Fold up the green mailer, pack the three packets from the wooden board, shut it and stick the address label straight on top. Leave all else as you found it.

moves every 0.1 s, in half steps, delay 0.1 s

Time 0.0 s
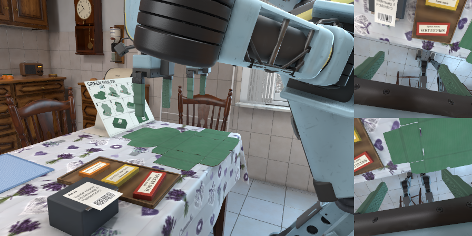C514 R517535478500600499545500590110e563490540 L485534396500600500544500590110e499490321

hold
R500508500e496518501 L500508500e499520503
R500526500499500498500e490554501 L500526500499500498500e487558506
R500544500e484582503 L500544500e484590510
R498550501e484588501 L498550501e485600511
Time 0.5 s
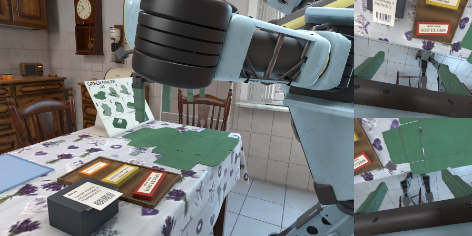C514 R517541478501600499544500590110e561500540 L485540396501600499544500590110e497501322

R500548500e487580500 L500548500e489592510
R500538500e490564501 L502540499e492574509
R500534500501500502500e489558499 L500534500e491570510
R500524500e489552498 L500524500e488570515
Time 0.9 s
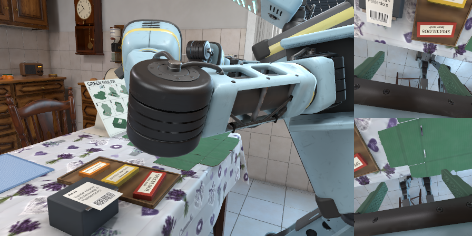C514 R517550478500600499544501590110e559516541 L485549396501600500544500590110e495519324

Re491536497 L500512500501500502500e491554516
R500498500 L500500500e496524508
hold
hold
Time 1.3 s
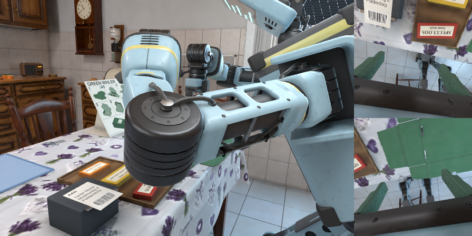C514 R517551478500600499544501590110e558520540 L485550396500600500544500590110e494526326

R500504500500500500500
R498502501500500500460 L495500504501502502460
R497500509501500502460 L468492525513518527460e503490495
R492498522501500504460e511488513 L438480553527536554460e508490485
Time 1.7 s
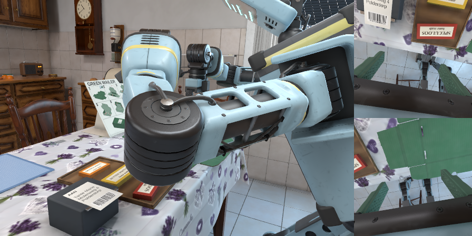C514 R516551478500600499544501590101e558520540 L484550397497600501546500589103e494526326

R490498527501500504460e517480520 L419462565530546570460
R490498527503500503460e513480515 L412444570528550577460
R490498527503500503460e513482513 L410424566521550582460
R491498528501502504460e515484514 L413406561515548588460
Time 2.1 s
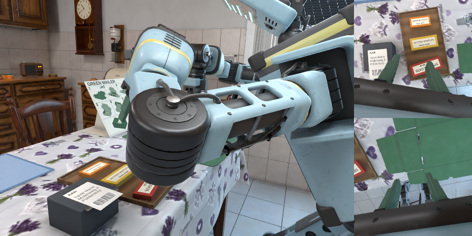C514 R514551484497600501544500590043e561517543 L466541411453583530571515569045e495525324

R492498528503502503464e518482517 L420390557508546592462
R492500528503500503500e515480512 L429380551501542597500
R492500528503500503500e518484515 L439376544493538599500
R492500528503502503500e517482513 L450376538486532602500
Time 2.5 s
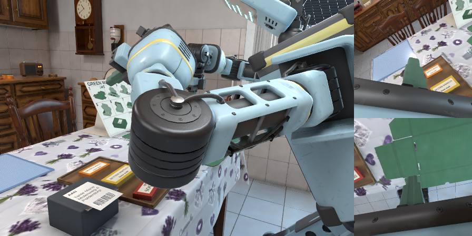C514 R512551491494600503545500589000e565512547 L448513423423531555559568543000e496525322

R492500528503502503500e514484510 L465380533480526604500
R494500527503500503500e514486510 L478390529474522604500
R495502529503500501500e514490510 L491408528467518602500
R495500529504500501500 L502424531464516601500
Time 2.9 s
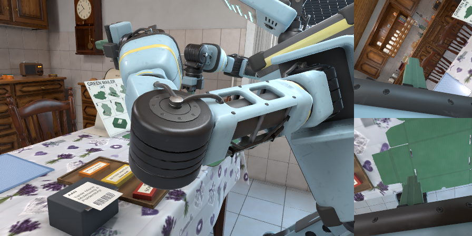C514 R511551497492600506546498589000e568509550 L442490430428485568498598519000e496525322

R497502528504502501500 L511448534460514600500
R497502528 L518468536457510599500
R497502528 L522490541457510597500
R499502528502500499500 L525512542453510594500
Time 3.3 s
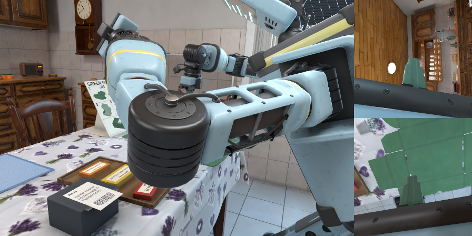C514 R510551503492599508547497588000e571509551 L446482438455465582432573493000e495526324

R499504528504500499500 L527538542450512591500
R499504528 L529554541450514589500
R501504527501500497500 L526574540449518587500
R501504527 L525590536448522583500
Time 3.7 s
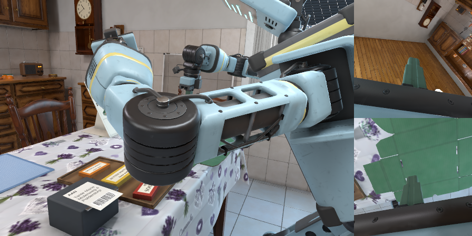C514 R510551509493599509547495588000e573509553 L451492446481477595403517485000e493526327

R501504527499500498500 L525604530447526581500
R501504527499500496500 L525614519445530580500
R503502527 L523622507441536577500
R503502527499498496500 L520624496440542573500e482478529
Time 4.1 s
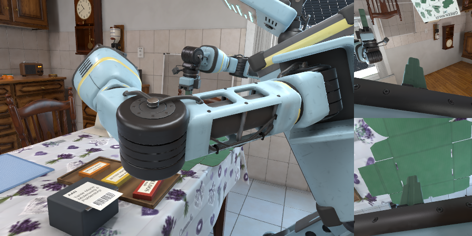C514 R510552515495599509546494588000e576510555 L457519451509521597415451518000e490527334

R503504528497498497500 L520624483441548568500
R505504526497498497500 L518618471440552567500
R505502526497498497500 L516604459437558563500
R505502526496498495500 L512590447436562560500
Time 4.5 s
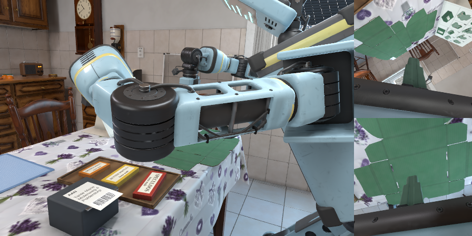C514 R511553521498600506545495589000e579511557 L460544445520568570463439570000e486523341

R505502526494498496500 L510568442436566553500e484458541
R504502524495498497500 L509548438434568550500
R505502521495498497500 L507522439434570548500
R504502520495496497500 L504504444436568543500
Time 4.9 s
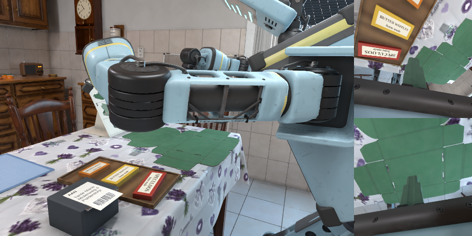C514 R512553527500600502543498590000e581512558 L462555432511597519524478595000e483514350

R503500514 L501494464458544527500
L502496487484516510500
R500500500500500500500
hold
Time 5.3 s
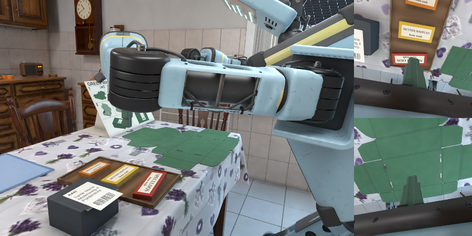C514 R512553529501600501542499591000e582512559 L462554427501600499544500590000e482510354

hold
L501500502
L501500502
hold
L501502502
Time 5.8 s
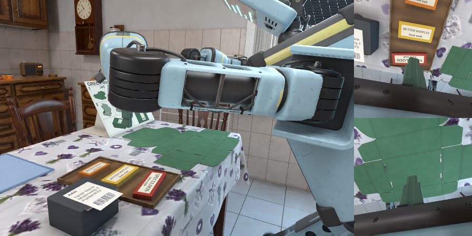C514 R512554529501600501542499591000e582512559 L462554427502600500544500590000e482510355

hold
L500500500
hold
E496494
E485476
E472456
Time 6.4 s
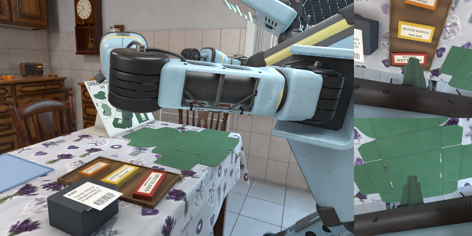C514 R512554529501600501542499591000e582512559 L462554427502600500544500590000e482510355

E468448
E476461
hold
hold
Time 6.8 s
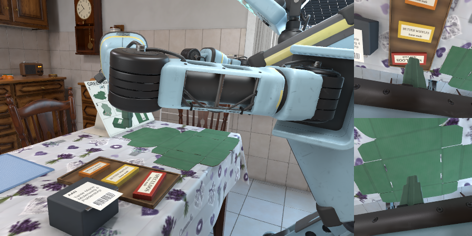C514 R512554529501600501542499591000e582512559 L462554427502600500544500590000e482510355

hold
hold
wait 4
B500498500
B499496500
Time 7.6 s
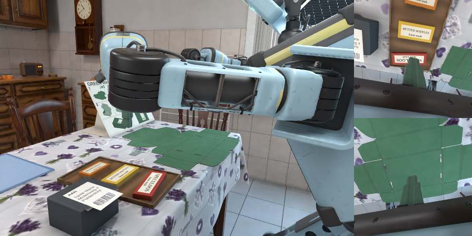C514 R512554529501600501542499591000e582512559 L462554427502600500544500590000e482510355

B499495500
B500500500
hold
hold
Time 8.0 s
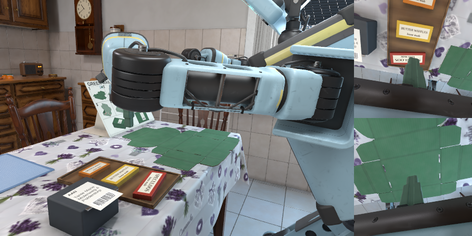C514 R513554530501600501542499591000e583512559 L463554429502600499544500590000e482510355

hold
hold
hold
hold
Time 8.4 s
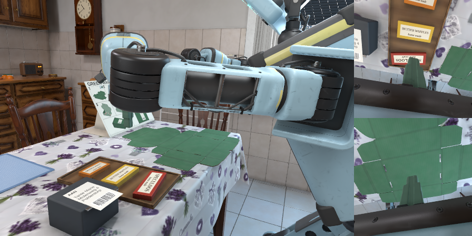C514 R512554529501600501542499591000e583512559 L463554428502600500544500590000e482510355

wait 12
B500502500
hold
B500500500
hold
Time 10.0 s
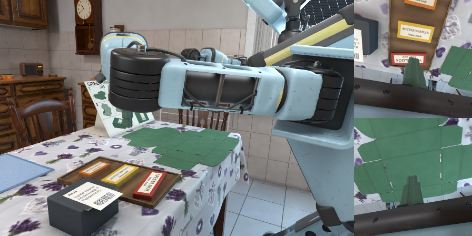C514 R512554529501600501542499591000e582512559 L462554428502600500544500590000e482510355

hold
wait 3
E497500
E481497
E455492
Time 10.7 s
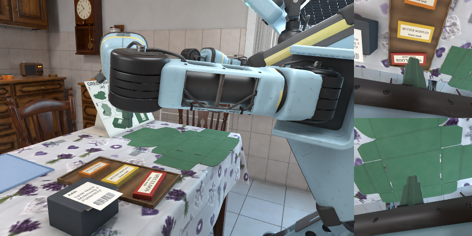C514 R512554529501600501542499591000e583512559 L462554428502600500544500590000e482510355

E423486
E392481
E368476
E351473
